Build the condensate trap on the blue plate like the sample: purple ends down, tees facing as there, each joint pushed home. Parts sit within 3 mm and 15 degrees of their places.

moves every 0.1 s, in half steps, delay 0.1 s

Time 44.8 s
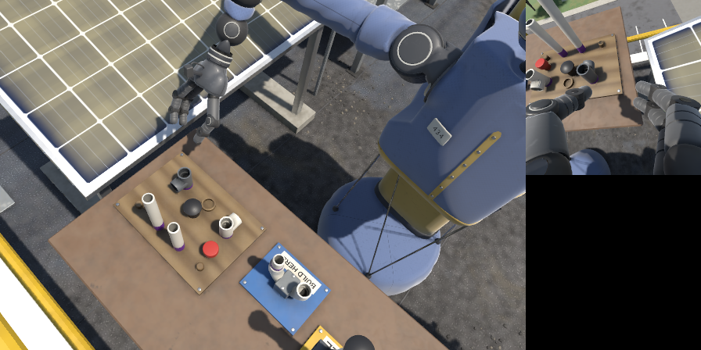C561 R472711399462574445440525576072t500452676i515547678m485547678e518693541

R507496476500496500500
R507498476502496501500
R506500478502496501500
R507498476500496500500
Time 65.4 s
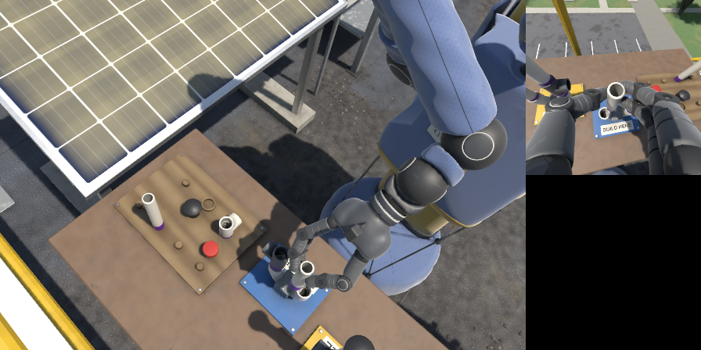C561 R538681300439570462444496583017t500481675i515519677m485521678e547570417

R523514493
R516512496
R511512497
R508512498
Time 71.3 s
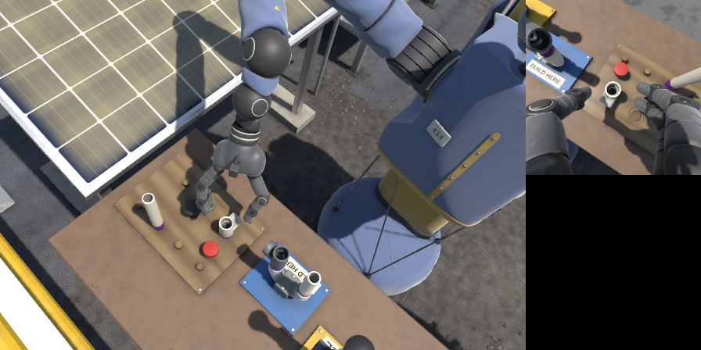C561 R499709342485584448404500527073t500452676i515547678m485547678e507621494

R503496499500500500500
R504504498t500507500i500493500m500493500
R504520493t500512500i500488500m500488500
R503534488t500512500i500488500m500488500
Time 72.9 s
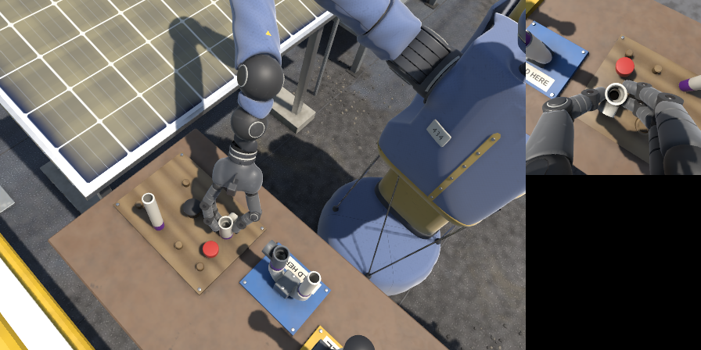C561 R499721339486585449404500528023t500478675i515524678m485524678e503624488

R503494499
R503480499
R503464499t500528487i500474490m500473489
R504448500500504500500t500523490i500478492m500477491
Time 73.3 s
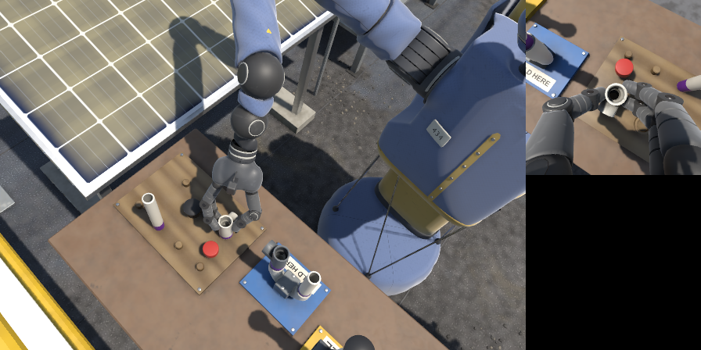C561 R499719339486585449404500528023t500478675i515524678m485524678e503624488

R504432500500512500500t500522491i500479493m500478492e518468501
R505420499502522501500e524450491
R509416493502530501500t500526488i500476491m500475490e528442477
R513416489502534501500t500530486i500474489m500473489e529436466
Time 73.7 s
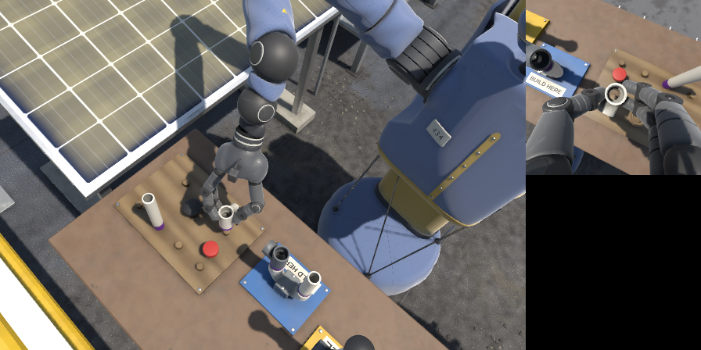C561 R499704339480585452408500539024t500478675i515523678m485524678e507616488

R520418486502536501500t500533484i500471488m500470488e532430454
R525426482502538501500e535428444
R529436478503538499500e537430434
R535444472503536499500e540430424
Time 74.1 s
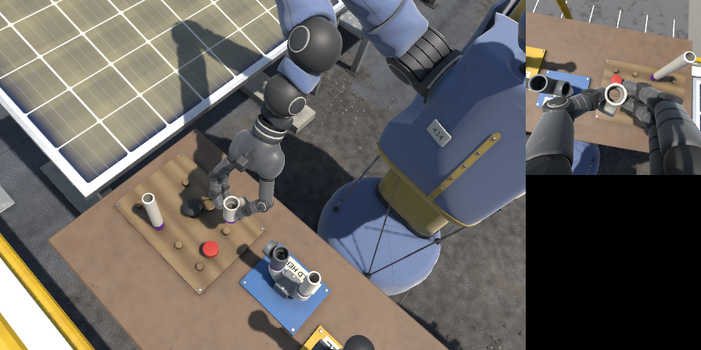C561 R503688336467585460422500563023t500478675i515523678m485524678e515601478

R537448469503536499500
R541456466503536502500
R545462464502536501500
R546468462503536499500
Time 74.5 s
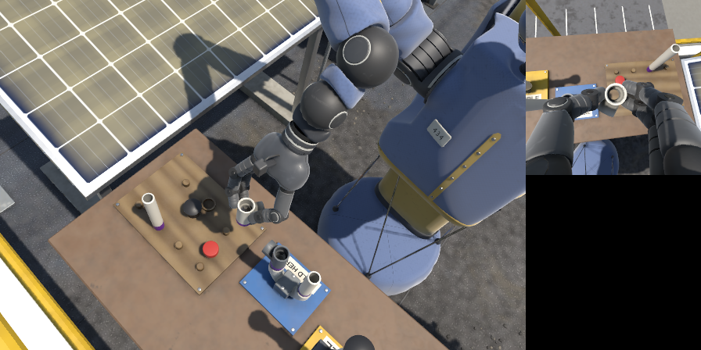C561 R510677329458586471442499582023t500478675i515523678m485524678e524585461

R548474461503536499500e561446404
R550480458503538499500e585436404
R550480458503538499500e582446404
R550480458503536499500e581456406
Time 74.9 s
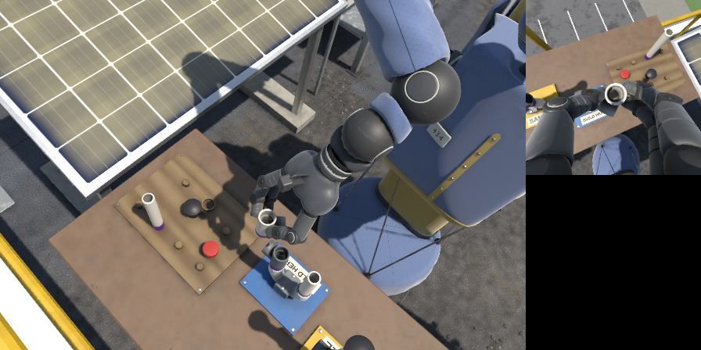C561 R520672321452587486468498595023t500478675i515523678m485524678e539572439

R550482458501536498500e586458409
R552482456500536500500e582470409
R555482454500536500500e590476407
R557484450501534498500e596480408
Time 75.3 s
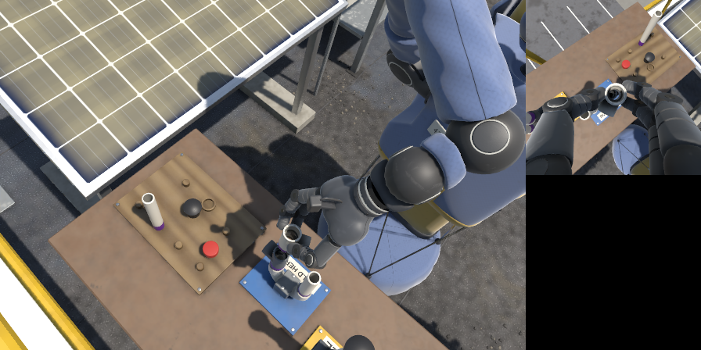C561 R531669312451587500495498600023t500478675i515523678m485524678e558563419

R559484451501534498500e602484409
R558486453501532498500e590494414
R554490455501526498500e565508422
R547498460500520500500e548514435
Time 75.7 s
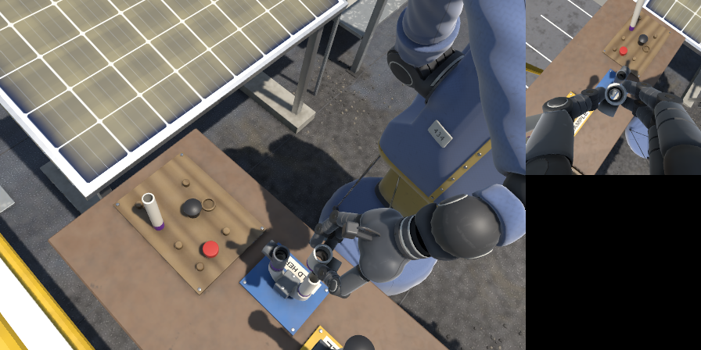C561 R543666301454588513521497598023t500478675i515523678m485524678e580560400

R535506468500516500500t500529487i500475490m500473489e545510448
R524510479500510500500t500524490i500479492m500477491e537506464
R515510490500506500500t500523491m500478492e521504480
Re506502490
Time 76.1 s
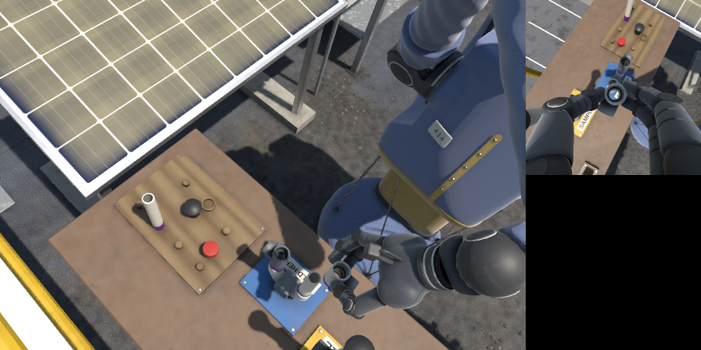C561 R550668295455588518531496595024t500477676i515523678m485524678e591561389

hold
R502498501
hold
hold
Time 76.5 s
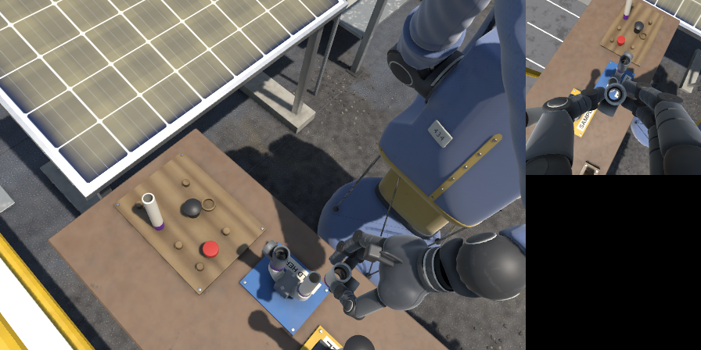C561 R550668295456588518532496595024t500477676i515523678m485524678e592561388

R488502505498500499500
R473508510
R468510511498502499500
R474510508498502499500
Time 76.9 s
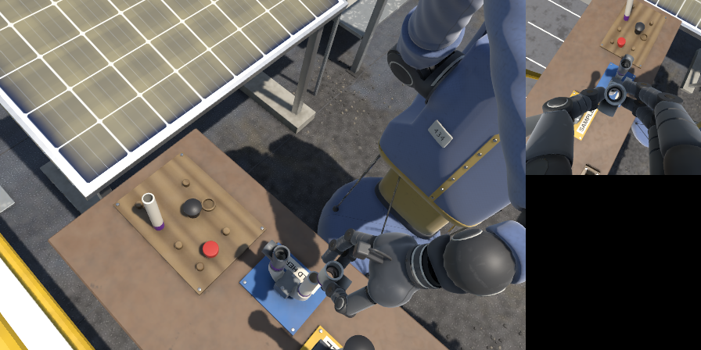C561 R546670296456588517532497595024t500477676i515523678m485524678e589561389

R483508506
R492506505
R499508502
R503512499
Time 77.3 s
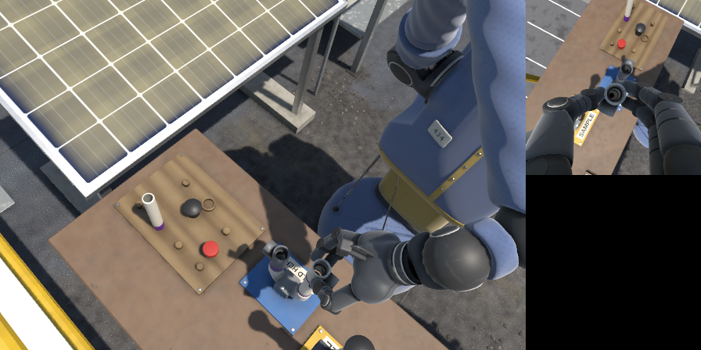C561 R542672298457589517532498595024t500477676i515523678m485524678e584562390

R503516499
R503520499
R503522499
R504524500
